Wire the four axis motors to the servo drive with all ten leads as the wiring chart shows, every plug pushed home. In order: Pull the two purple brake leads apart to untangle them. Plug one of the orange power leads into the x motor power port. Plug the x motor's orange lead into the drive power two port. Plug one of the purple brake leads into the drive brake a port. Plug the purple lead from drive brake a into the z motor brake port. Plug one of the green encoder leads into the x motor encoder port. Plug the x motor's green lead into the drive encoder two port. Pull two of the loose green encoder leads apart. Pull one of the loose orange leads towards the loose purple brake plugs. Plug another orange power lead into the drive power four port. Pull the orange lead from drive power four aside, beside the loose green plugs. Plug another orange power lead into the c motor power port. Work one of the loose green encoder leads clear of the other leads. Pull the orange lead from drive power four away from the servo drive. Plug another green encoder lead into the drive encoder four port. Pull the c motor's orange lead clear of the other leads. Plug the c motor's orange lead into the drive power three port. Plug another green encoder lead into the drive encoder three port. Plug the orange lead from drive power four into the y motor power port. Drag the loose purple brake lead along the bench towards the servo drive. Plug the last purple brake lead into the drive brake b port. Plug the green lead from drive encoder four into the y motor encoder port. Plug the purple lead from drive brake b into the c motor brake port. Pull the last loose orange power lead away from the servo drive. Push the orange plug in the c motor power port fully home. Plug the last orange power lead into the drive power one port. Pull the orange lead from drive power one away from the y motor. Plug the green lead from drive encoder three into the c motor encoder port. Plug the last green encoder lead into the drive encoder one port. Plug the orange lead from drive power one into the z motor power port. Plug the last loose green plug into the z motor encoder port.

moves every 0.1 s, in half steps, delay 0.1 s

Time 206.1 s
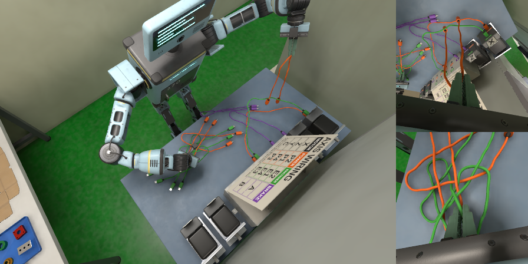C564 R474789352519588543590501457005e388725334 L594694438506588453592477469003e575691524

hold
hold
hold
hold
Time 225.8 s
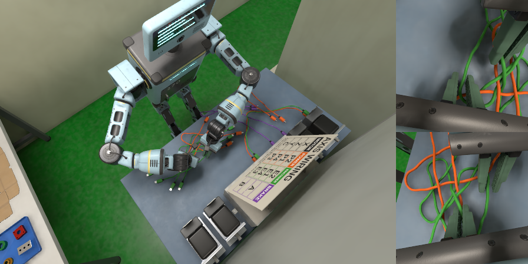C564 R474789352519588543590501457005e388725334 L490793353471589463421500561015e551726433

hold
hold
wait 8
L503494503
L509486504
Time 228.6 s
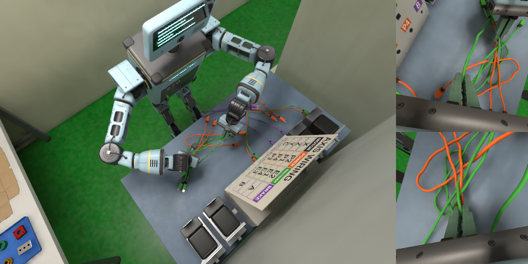C564 R474788353520588543590501457005e388725334 L517763367471588463421500562004e571709455

L526478513e511490521
L517482508e507492514
Le504496507
hold
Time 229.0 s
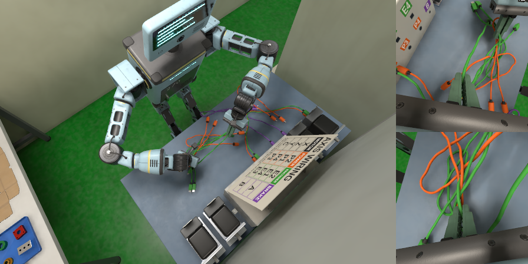C564 R475788352520588543590501457005e388725335 L522759369471588463421500562004e573708458

hold
hold
hold
L505494503
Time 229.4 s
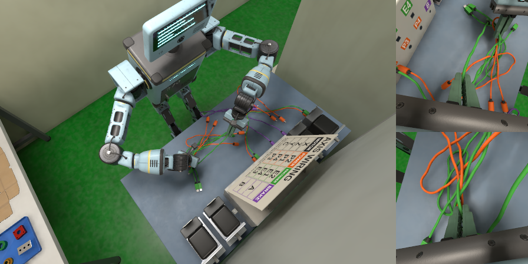C564 R474789353520588543590501457005e388726334 L522759369471589464421500562004e573708458

L509486506
L516476510
L523468516
L526462519
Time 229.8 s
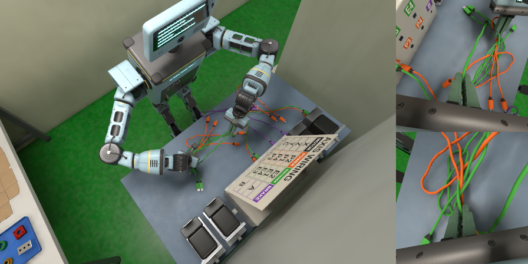C564 R474789353520588543590501457005e388726334 L524756371471589463421500562004e574706461

L526460519
L526460519
L524460518
L524462518e506476524
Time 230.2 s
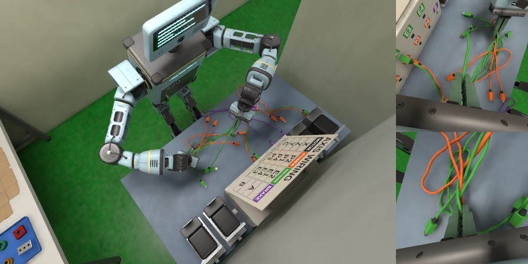C564 R474789352520588543590501457005e388726334 L529748374471589463421500562004e576704465

L523466516e506480524
L518474513
L511484507
L505490503
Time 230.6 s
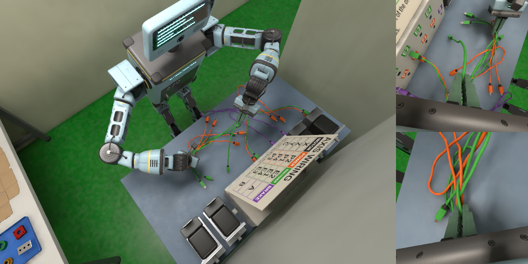C564 R474789353519588543590501457005e388725335 L534742378471589463421500562004e577700469

L502496500
hold
hold
hold
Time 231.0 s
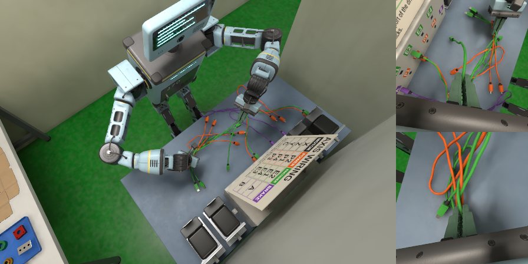C564 R474789353519588543590501457005e388725334 L534740378471589464421500562004e577700470

hold
L500494502
L500486502
L498474501
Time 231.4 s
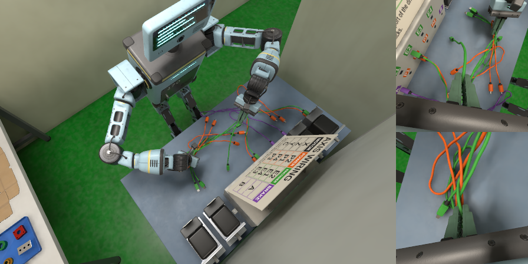C564 R474789352520588543590501457005e388725334 L534740378471589464421500562004e577700470

L498468501
L498464501
L498460501
L498460501
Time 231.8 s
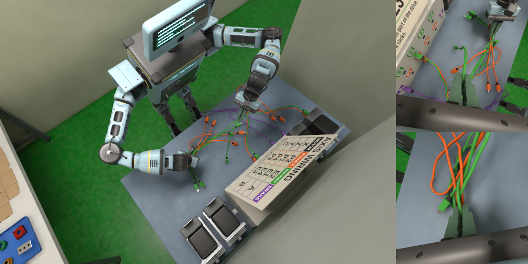C564 R474789352520588543590501457005e388725334 L533733378471589464421500562004e577696469

L498460501e496476501
L497460503
L497460503500500500500
L496460501
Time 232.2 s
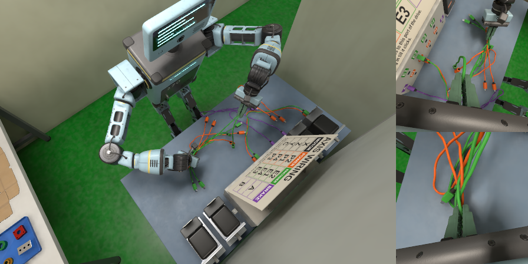C564 R474789353520588543590501457005e388725334 L533725378472589464421500562004e576693469

L498458501
L498460501
L497464503
L500472502
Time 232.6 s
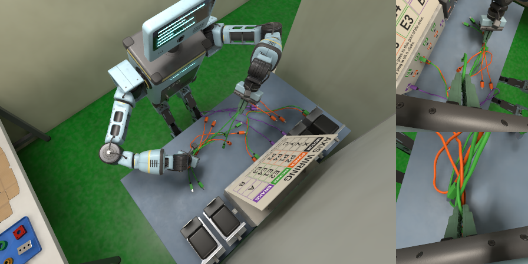C564 R474789353520588543590501457005e388725334 L532716379471589464421500562004e574689468

L500482502
L500490502
hold
hold
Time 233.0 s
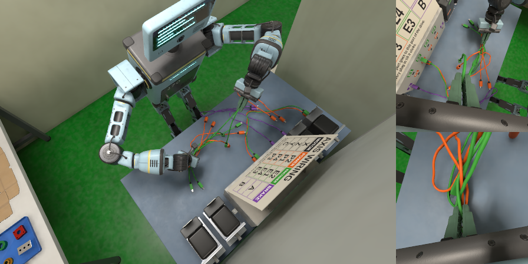C564 R474789353520588543590501457005e388725334 L532713379471589463421500562004e574688468

L502498500
hold
hold
hold
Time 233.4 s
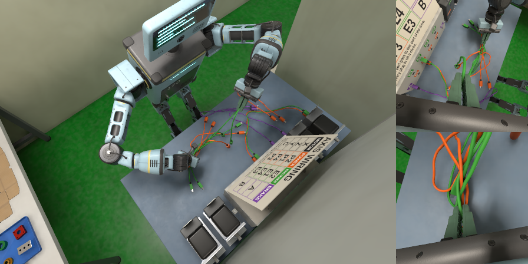C564 R474789353520588543590501457005e388725334 L532713379471589463421500562004e574688468

hold
hold
hold
hold
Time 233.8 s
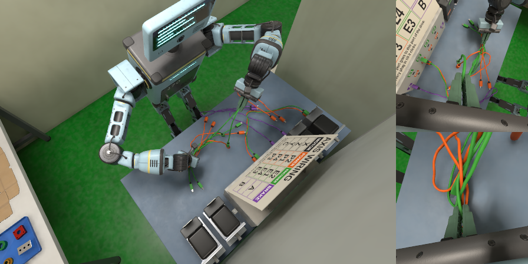C564 R474789353520588543590501457005e388725334 L532713379471589463421500562004e574688468

hold
hold
hold
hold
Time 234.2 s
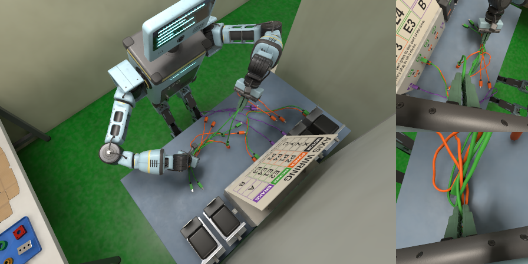C564 R474789353520588543590501457005e388725334 L532713379471589463421500562004e574688468

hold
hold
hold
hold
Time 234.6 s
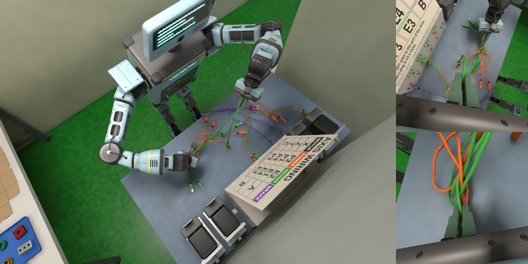C564 R474789353520588543590501457005e388725334 L532713379471589463421500562004e574688468

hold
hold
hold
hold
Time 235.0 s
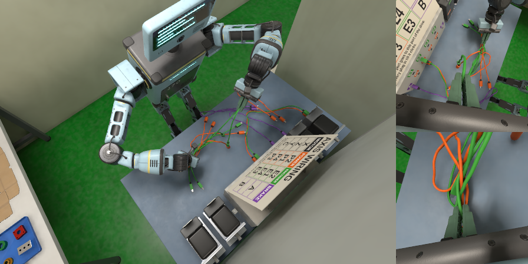C564 R474789353520588543590501457005e388725334 L532713379471589463421500562004e574688468

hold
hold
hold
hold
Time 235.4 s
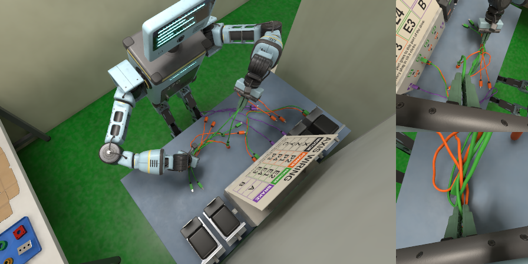C564 R474789353520588543590501457005e388725334 L532713379471589463421500562004e574688468

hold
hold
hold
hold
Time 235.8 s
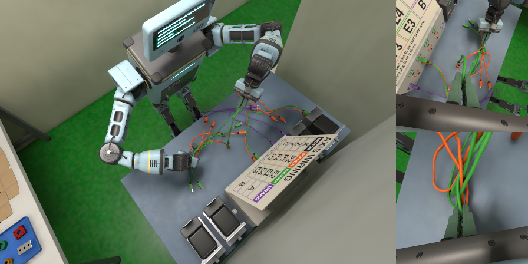C564 R474789353520588543590501457005e388725334 L532713379471589463421500562004e574688468

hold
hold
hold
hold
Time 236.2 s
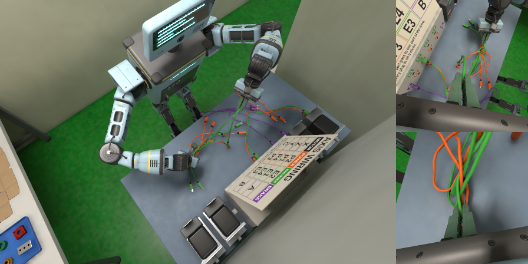C564 R474789353520588543590501457005e388725334 L532713379471589463421500562004e574688468

R498498500 L503494503
R496496501 L507492504
R494492501 L513486505
R493490502 L519480507e501490511
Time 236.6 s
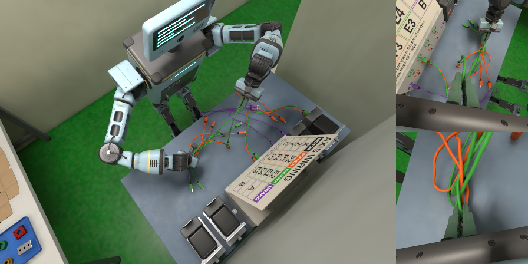C564 R474788353520588543590501457005e387725335 L532713379471589464421500562004e574688468

R493488502 L523478508e501488511
R491488502 L525478508e501490511
R491488502 L525480508
R491486502 L523478508
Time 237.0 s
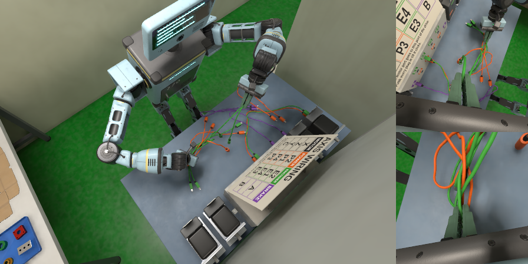C564 R473785353520588543590501457005e386723335 L536709380471589464421500562004e574686470

R491488502 L522478510
R491488502 L524476510
R491488502 L524478510
R491488502 L525478508
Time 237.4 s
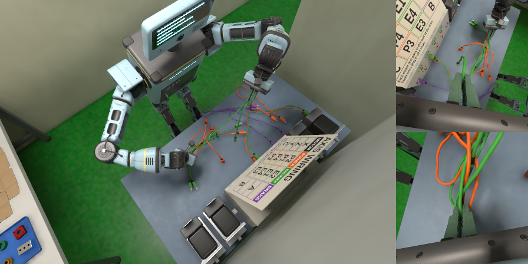C564 R471782354520588543590501457005e383722335 L542704382471589464421500562004e575685472

R496490501 L523478508
R498494501 L520480509
L515484506
R498500500 L511488505
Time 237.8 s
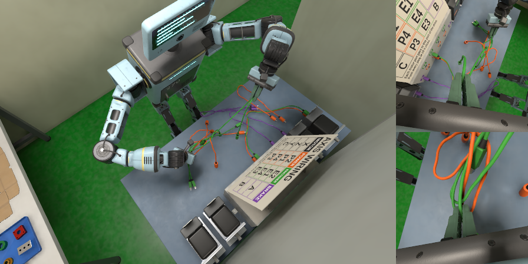C564 R470780354520588543590501457005e383721335 L546700384471588463421500562004e575684473

hold
hold
hold
hold
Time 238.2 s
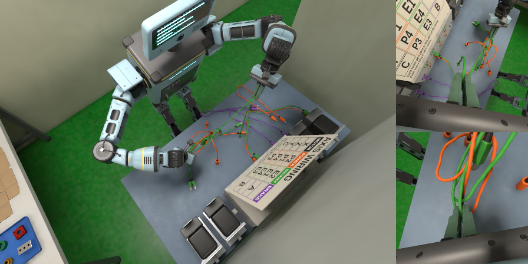C564 R470780354520588543590501457005e383721335 L547699384471589463421500562004e575684473

hold
hold
hold
hold
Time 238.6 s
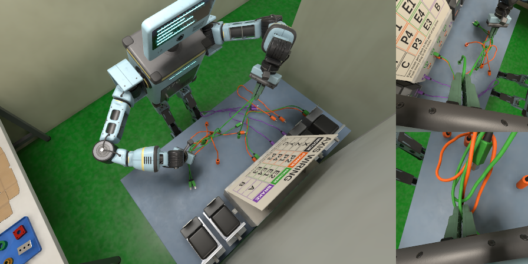C564 R470780354520588543590501457005e383721335 L547699384471589463421500562004e575684473

hold
hold
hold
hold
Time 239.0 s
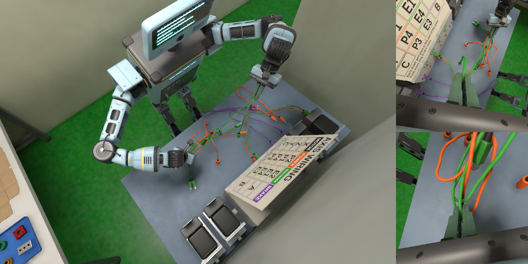C564 R470780354520588543590501457005e383721335 L547699384471589463421500562004e575684473

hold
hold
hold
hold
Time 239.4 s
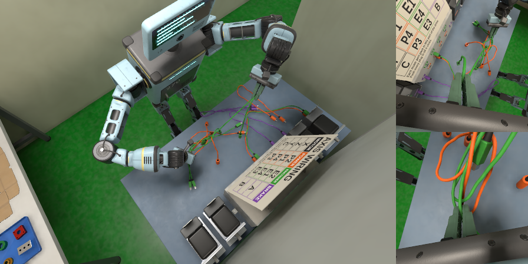C564 R470780354520588543590501457005e383721335 L547699384471589463421500562004e575684473

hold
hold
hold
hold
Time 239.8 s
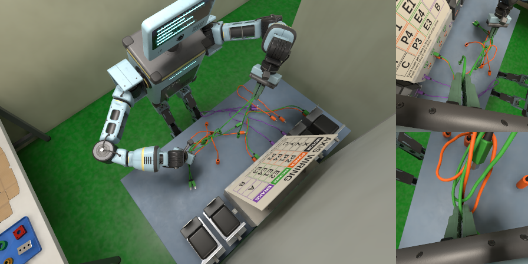C564 R470780354520588543590501457005e383721335 L547699384471589463421500562004e575683473

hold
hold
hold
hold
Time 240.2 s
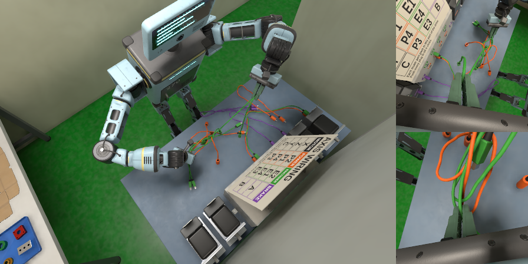C564 R470780354520588543590501457005e383721335 L547699384471589463421500562004e575683473

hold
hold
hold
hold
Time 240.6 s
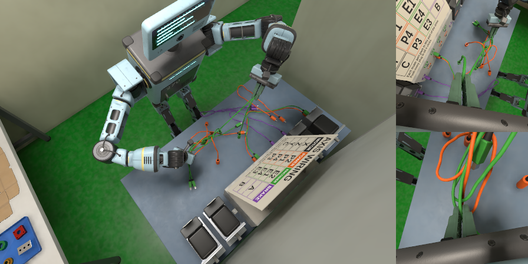C564 R470780354520588543590501457005e383721335 L547699384471589463421500562004e575683473

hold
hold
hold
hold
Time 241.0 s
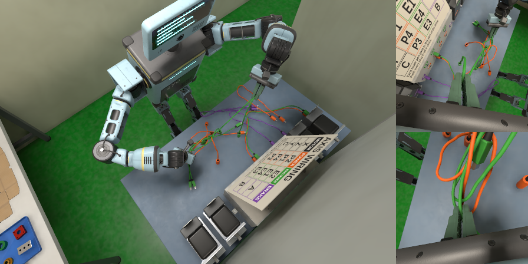C564 R470780354520588543590501457005e383721335 L547699384471589463421500562004e575683473

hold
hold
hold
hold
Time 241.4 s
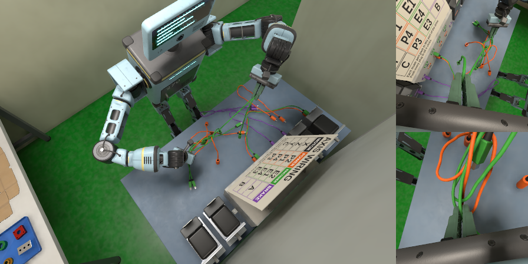C564 R470780354520588543590501457005e383721335 L547699384471589463421500562004e575683473

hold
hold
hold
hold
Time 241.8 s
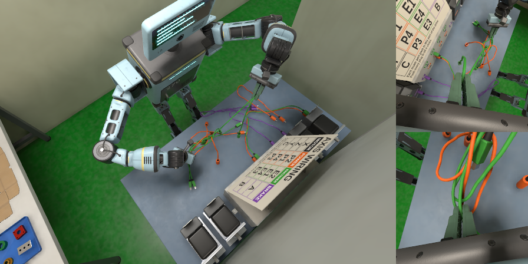C564 R470780354520588543590501457005e383721335 L547699384471589463421500562004e575683473

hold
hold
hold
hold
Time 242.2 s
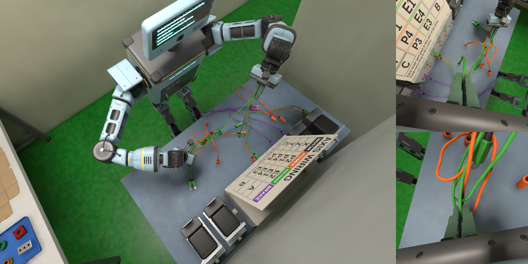C564 R470780354520588543590501457005e383721335 L547699384471589463421500562004e575683473

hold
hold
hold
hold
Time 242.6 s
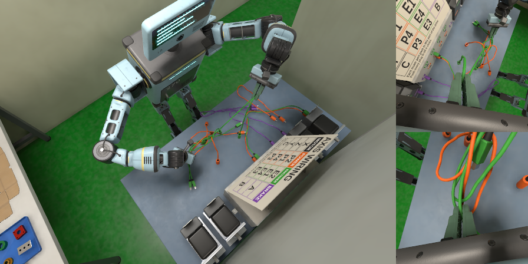C564 R470780354520588543590501457005e383721335 L547699384471589463421500562004e575683473

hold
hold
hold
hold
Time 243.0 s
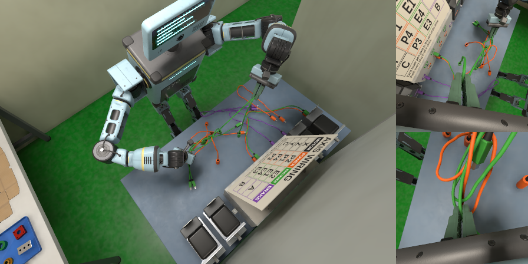C564 R470780354520588543590501457005e383721335 L547699384471589463421500562004e575683473

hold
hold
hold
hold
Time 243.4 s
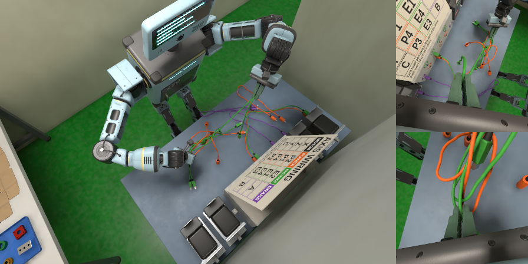C564 R470780354520588543590501457005e383721335 L547699384471589463421500562004e575683473

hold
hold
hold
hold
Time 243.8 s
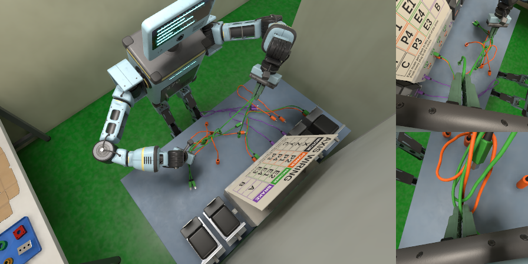C564 R470780354520588543590501457005e383721335 L547699384471589463421500562004e575683473

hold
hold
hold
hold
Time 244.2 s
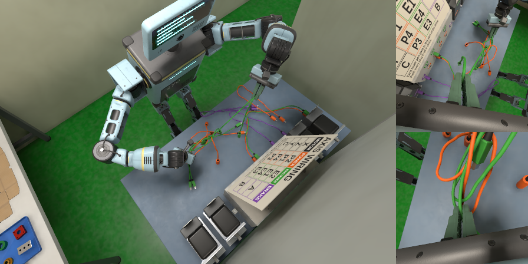C564 R470780354520588543590501457005e383721335 L547699384471589463421500562004e575683473

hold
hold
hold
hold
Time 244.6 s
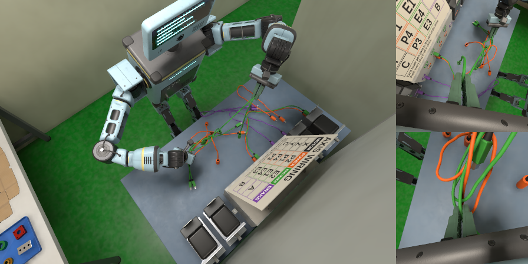C564 R470780354520588543590501457005e383721335 L547699384471589463421500562004e575683473

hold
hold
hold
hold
